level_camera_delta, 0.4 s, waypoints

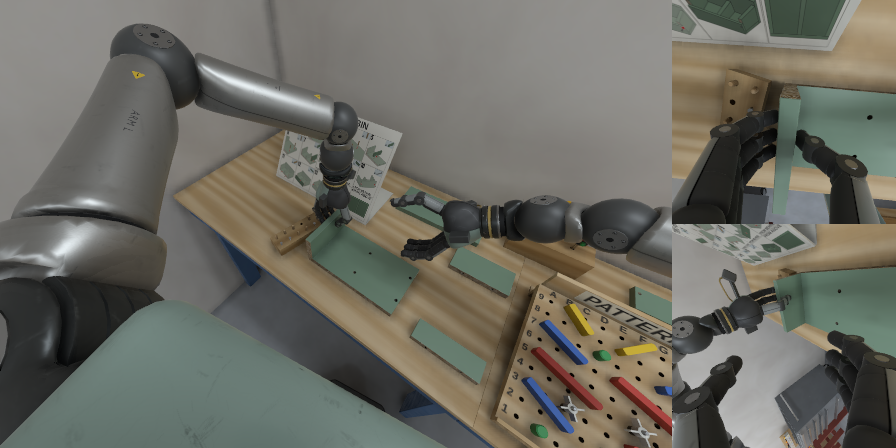R 150 419 339, -79 50 35, 35 84 -42, 97, tips 0 -58 145, 23 57 147, 0 57 147, -23 57 147. L -11 550 471, -5 100 4, 79 6 -61, 15, tips 0 19 144, 23 -13 147, 0 -13 146, -23 -13 147. Base. Camera 637, 0 77 64, 100 0 0

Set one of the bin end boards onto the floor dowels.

R499499499500500500501t500499500i500500500m500500500r500500500 L499467499499499500510t500507500i500491500m500491500r500491500 B500501500
